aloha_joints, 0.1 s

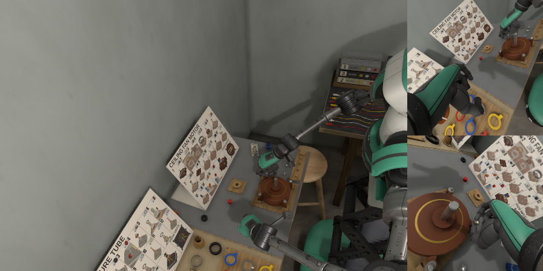R joints 35 32 -65 96 21 -55 39, 459 -42 57, -1 -1 -100, 91 42 -2, 6, tips 18 33 107, 18 61 108, 7 45 62, -10 43 56, -22 42 51. L joints 73 88 -95 110 107 -36 -25, 400 319 189, -11 -14 -98, -82 58 1, 31, tips 16 -15 107, 16 -78 108, 6 -44 75, -10 -40 66, -22 -39 59. Torso joints 358. Base. Camera 238 836 1235, 37 -62 -70, -91 -39 -13
[1.277, 1.537, -1.657, 1.913, 1.874, -0.632, -0.443, 0.32, 0.016, -0.015, 0.107, 0.016, -0.078, 0.108, 0.006, -0.044, 0.075, -0.010, -0.040, 0.066, -0.022, -0.039, 0.059, 0.611, 0.556, -1.139, 1.673, 0.373, -0.954, 0.680, 0.06, 0.018, 0.033, 0.107, 0.018, 0.061, 0.108, 0.007, 0.045, 0.062, -0.010, 0.043, 0.056, -0.022, 0.042, 0.051, 0.358, 0.000, 0.000, 0.000]

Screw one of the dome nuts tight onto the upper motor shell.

[1.277, 1.537, -1.657, 1.914, 1.873, -0.632, -0.442, 0.33, 0.016, -0.015, 0.108, 0.016, -0.078, 0.108, 0.006, -0.044, 0.075, -0.010, -0.040, 0.066, -0.021, -0.039, 0.059, 0.751, 0.623, -1.246, 1.594, 0.823, -0.747, 0.121, 0.06, 0.018, 0.032, 0.107, 0.018, 0.061, 0.108, 0.007, 0.045, 0.062, -0.010, 0.043, 0.056, -0.021, 0.041, 0.052, 0.358, 0.000, 0.000, 0.000]
